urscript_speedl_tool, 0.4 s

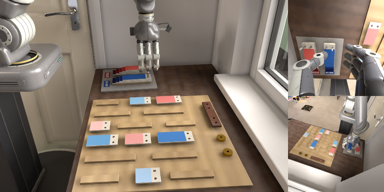R 4 439 1035, 1 100 -3, 9 -3 -100, 52, tips 0 -39 176, 30 37 178, 0 36 178, -30 37 178. Camera 548, -1 50 87, 100 2 0

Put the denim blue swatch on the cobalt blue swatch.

speedl(in_tool([0.036, 0.227, 0.018, 0.01, -0.02, 0.04]), a=5)
rq_move(168)
set_thumb([0.000, 0.000, 0.000])
set_index([0.000, 0.000, 0.000])
set_middle([0.000, 0.000, 0.000])
set_ring([0.000, 0.000, 0.000])
